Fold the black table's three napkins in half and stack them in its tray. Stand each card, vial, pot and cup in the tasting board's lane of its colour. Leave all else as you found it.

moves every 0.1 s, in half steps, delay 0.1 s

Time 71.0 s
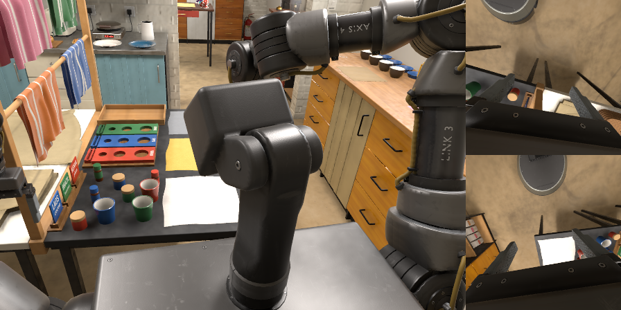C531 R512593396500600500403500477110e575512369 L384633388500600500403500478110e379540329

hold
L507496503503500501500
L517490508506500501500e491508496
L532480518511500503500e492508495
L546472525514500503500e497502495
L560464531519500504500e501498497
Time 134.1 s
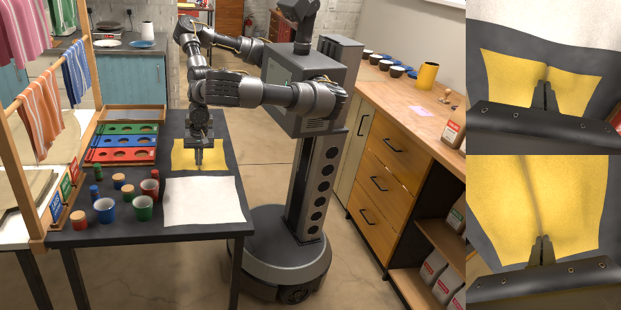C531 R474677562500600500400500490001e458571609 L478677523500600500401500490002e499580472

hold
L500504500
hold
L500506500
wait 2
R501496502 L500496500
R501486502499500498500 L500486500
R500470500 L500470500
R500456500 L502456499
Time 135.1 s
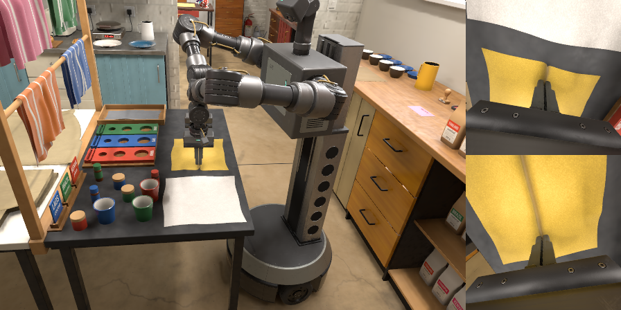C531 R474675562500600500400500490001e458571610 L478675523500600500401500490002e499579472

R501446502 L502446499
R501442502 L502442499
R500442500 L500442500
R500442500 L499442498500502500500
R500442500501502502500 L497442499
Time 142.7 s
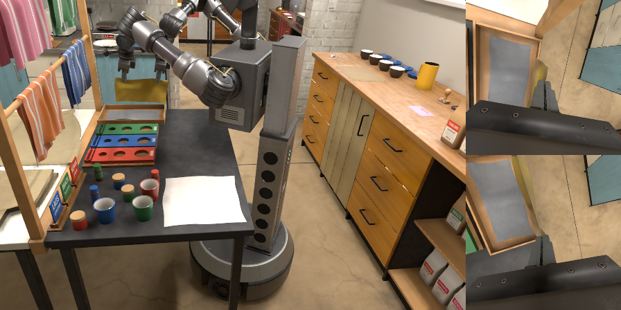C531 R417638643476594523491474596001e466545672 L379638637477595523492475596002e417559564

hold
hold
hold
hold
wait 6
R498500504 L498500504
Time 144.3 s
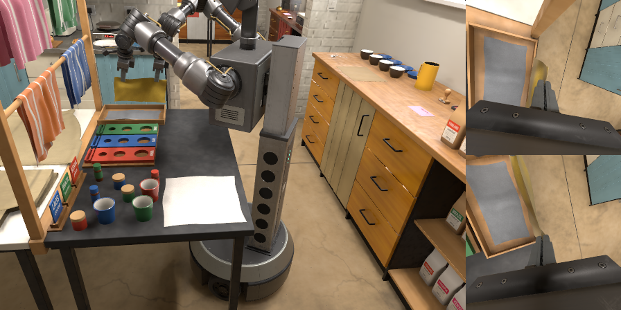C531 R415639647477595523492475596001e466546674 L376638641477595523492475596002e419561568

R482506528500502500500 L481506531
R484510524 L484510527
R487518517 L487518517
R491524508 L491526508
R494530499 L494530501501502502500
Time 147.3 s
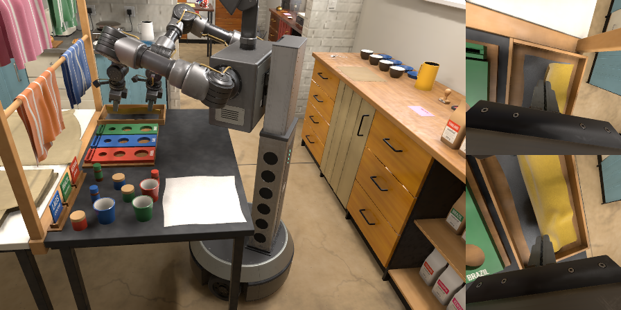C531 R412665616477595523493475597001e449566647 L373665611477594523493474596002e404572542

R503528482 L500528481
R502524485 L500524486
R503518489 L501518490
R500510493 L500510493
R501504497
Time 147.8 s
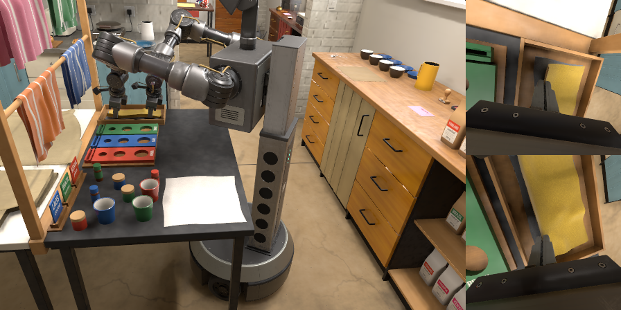C531 R412671612477595523493475597001e448571643 L373671607477594523493474596002e402575539

hold
L500500500
hold
hold
R500500500500500500522 L500500500500500500522
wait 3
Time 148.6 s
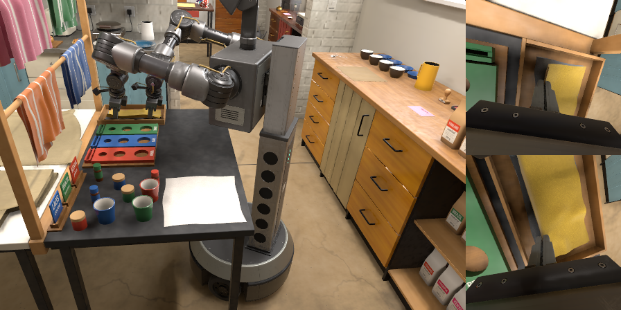C531 R412672612477595523493475597003e447572642 L373672607477594523493474596002e402576538

hold
hold
R502496499 L502496499
R503490493 L504490495
R505480490 L505480490
R507470484 L507470484
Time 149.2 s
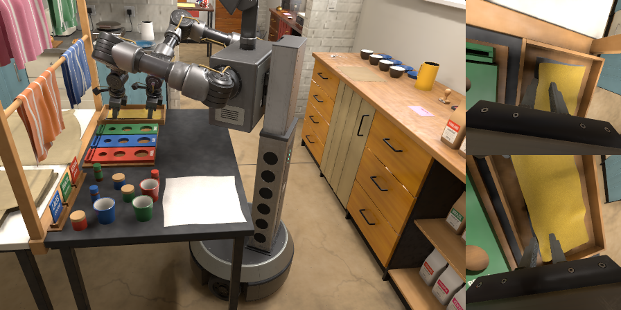C531 R412671612477595523493475597023e448571642 L374671607477594523493474596024e402575538

R508462486500500500505 L508462486500500500506
R509456492 L509456492e511462491
R510452501497500499511 L510452501497498499511
R512450509494498499500 L512450509492498498500
R512452516490498499505e519458542 L514452515489498497505
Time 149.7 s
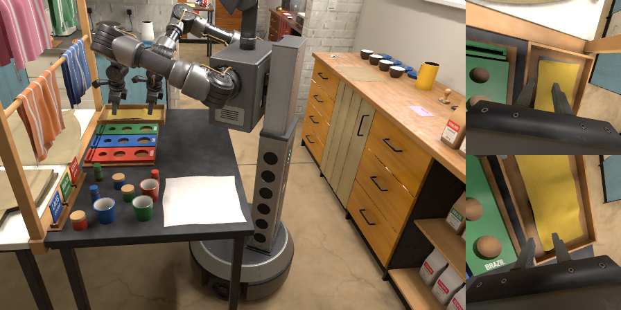C531 R414661609477595522493476597034e450565642 L375661604477594523492475596035e404567535

R514454519487498498500 L514452519487498498500
R514454519487498498505 L514454519487498498505
R514452519489498497500 L515454521487498498500
R513456518489498497504 L514456519487498498504
R512462516490498499500 L512460516490498499500
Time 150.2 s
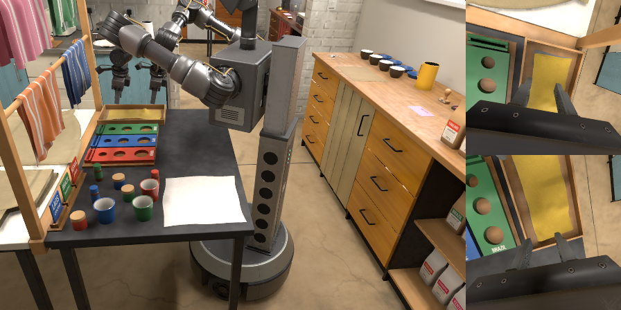C531 R418649614477597513490485598044e455555655 L379649608478597513490485598045e410559544

R510470513492498498500 L510468513493498500500
R506478510494498499500 L505480508494498499500
R503488505 L503490505
hold
L500498500
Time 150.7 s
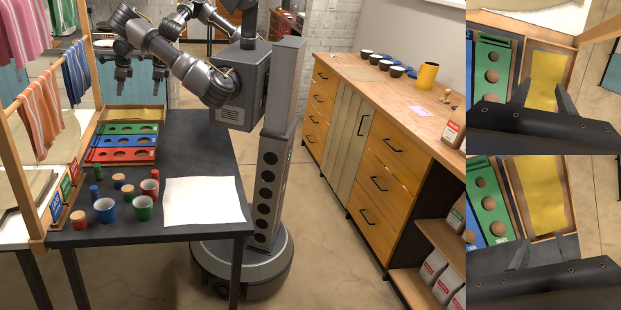C531 R420642617478597506489491599048e459551663 L381642612479597506489491599049e414555551

hold
L500500500498500501500
hold
hold
hold
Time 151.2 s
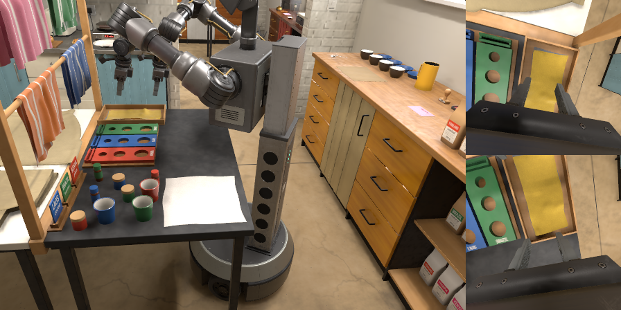C531 R420642617478597506489491599048e459551663 L381642612478597506489492599049e414555551

B499500504
B497500512
L502498499 B495500521
R500498496 L501498494 B493500529
B491500537
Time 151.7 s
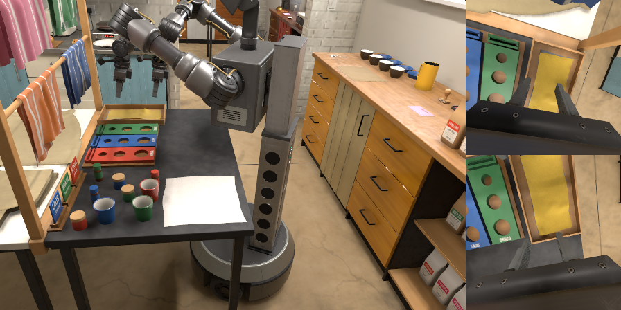C531 R420642612478597505485491598048e457551661 L381642605478597505485492598049e416555547

B489500545
B488499552
B486499558
B485499565
L502498496 B484499569
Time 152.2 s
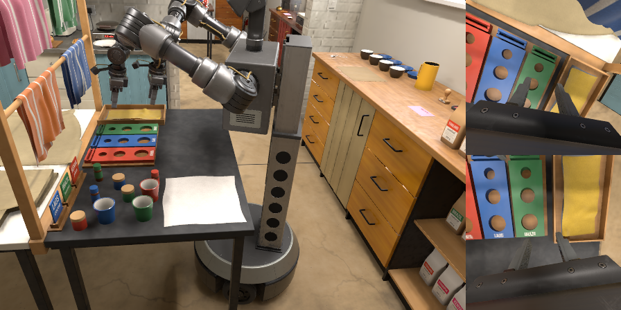C531 R421642588478597501467491594048e450551645 L385642574478597500467492594049e428555526

B482499574
R502500499 B481499577
B481498580
B480498584
B480498584
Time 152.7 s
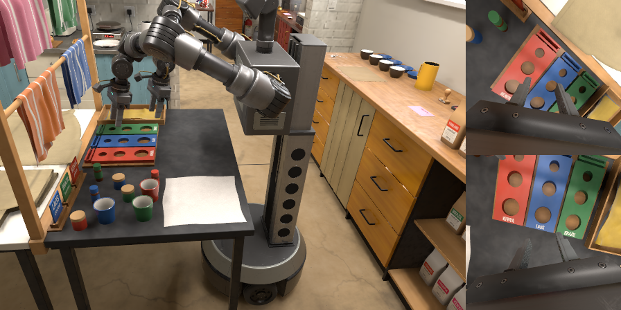C531 R432642554478597495442491581048e443551618 L401642531478597494441492581049e455554497

R502498499 B480498582
L501500502500498500500 B479498584
B480498583
B481498579
L498500501 B482498577
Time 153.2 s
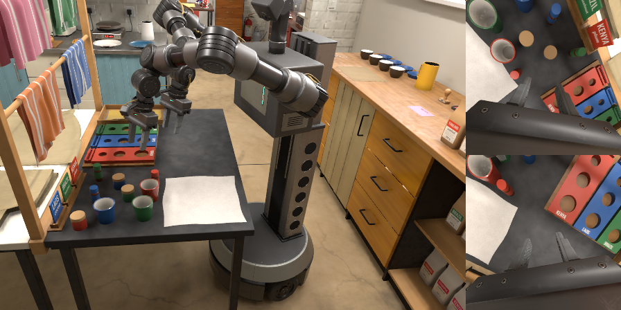C531 R454642522481597488420491559048e445551586 L432642490481597488419491558049e494555475

B483498573
B484499567
B485499562
B486499557
B488499551
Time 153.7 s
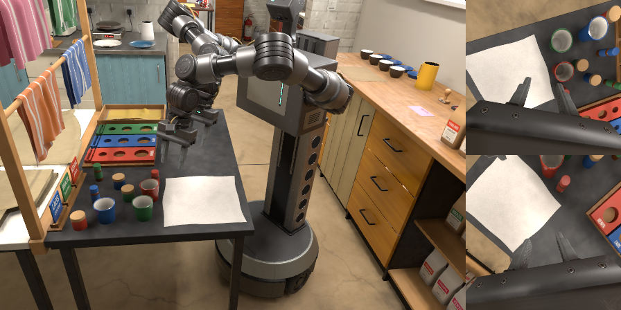C531 R478642503484597484408491537048e455551561 L465642466485597484407491536049e530555467

R498500501 L498500501 B490499543
L497500502500502500500 B492499535
B494499527
B496499518
R498500501 L498500501 B498499511
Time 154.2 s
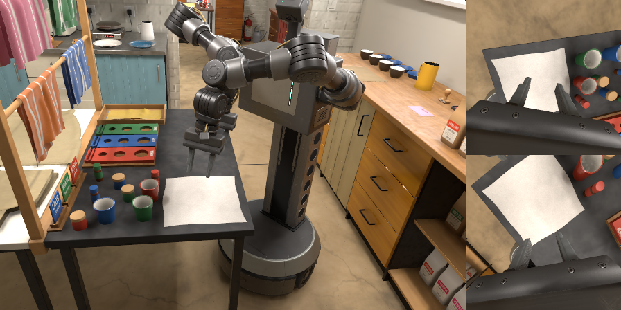C531 R493642495486597482403491524048e463551548 L484642457487597482403491524049e551555466

R497500502
hold
L498500501
hold
hold
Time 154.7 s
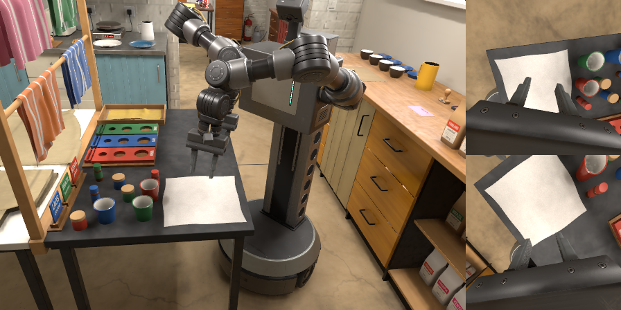C531 R494642494487597482403491523048e463551547 L486642456487597482403492523049e554555467

R497506499502498499500 L502506499502498499500
R493512500505494497503 L501512497503494498503
R487522498507488496500 L501522494507488496500
R483530496508484495504 L502528492511484495504
R482536494512482493500 L504536491513482494500
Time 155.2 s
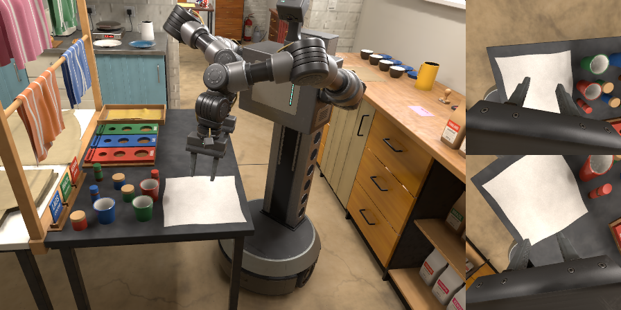C531 R492645494490598484402492517052e462553547 L486645455490598484402493517053e553557466

R480538494515482493500 L504538488513480494500
R478540495513480494500 L504542491512480493500
R478540495512480493503 L505540492512480493503
R480542494512480493500 L505542492513482494500
R479546492511482495500 L505546492511482495500
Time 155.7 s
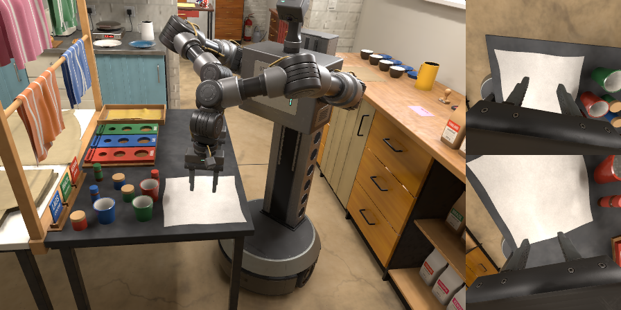C531 R487655492498600495400498500055e458561545 L487655453498600495400497499056e549566464

R483554492508484497500 L505554492508484497500
R488558491503486498500 L506558494505486497500
R490558495502490499500 L504558495502490499500
R492552495500492500500 L502554496500492500500
R495540496500494500500 L501540497
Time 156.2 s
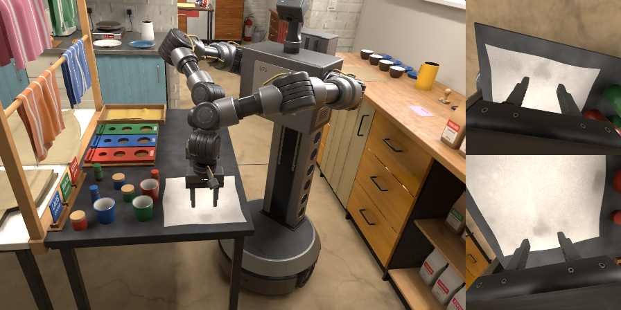C531 R483669491500600500401500487055e458571540 L488669451500600500401500488056e546577462

R498526497 L501526497500496500500
R497512499 L502512499
R498504501
hold
hold
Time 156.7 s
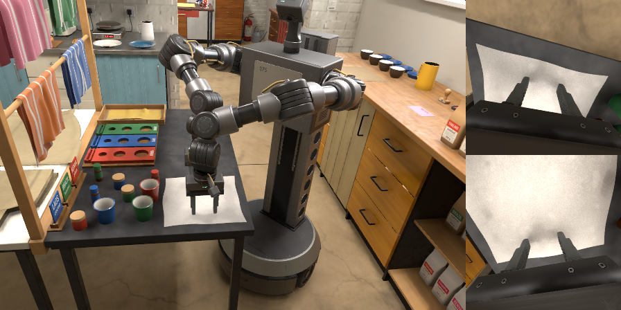C531 R482674490500600500401500485055e458575539 L488674451500600500401500485056e546581461

hold
R501504502 L501504502
R499514503 L499514503
R499518503 L500518504
R499514503 L499514503
R501508502 L498508501
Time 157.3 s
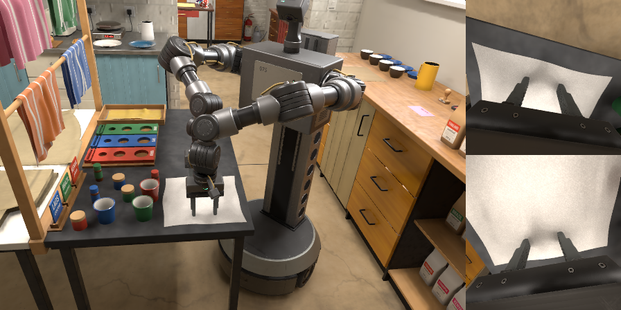C531 R482677491500600500401500485055e457577539 L488677452500600500401500485056e545583461

R501506502 L500506500
hold
hold
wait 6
R500506500500500500492 L500506500500500500492
hold
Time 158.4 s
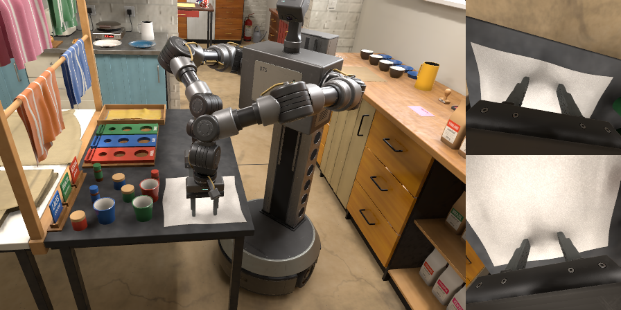C531 R482677491500600500401500485055e457577539 L488677452500600500401500485056e545583461

hold
hold
R500508500502498499493 L497506499500500500493
R500506500
R500506500500500500500
